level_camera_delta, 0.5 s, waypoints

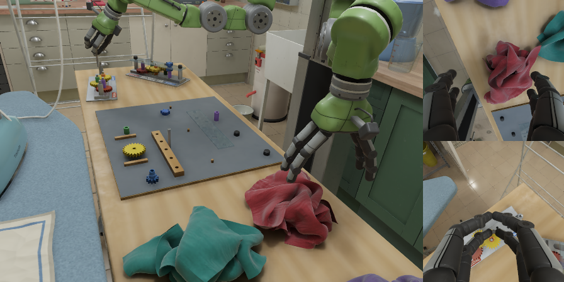R -418 307 1188, -56 81 15, 26 0 97, 0, tips 18 -8 146, 18 5 146, -18 10 147, -18 -10 147. L 231 332 493, 0 100 0, -100 0 -9, 126, tips 18 74 147, 18 -74 147, -18 -74 147, -18 74 147. Base. Camera 454, 2 49 87, 100 -4 0

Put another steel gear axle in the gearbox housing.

R490542516500505500500t500503500i500496499m500493497r500507497 L500500500501500500500 B500500500
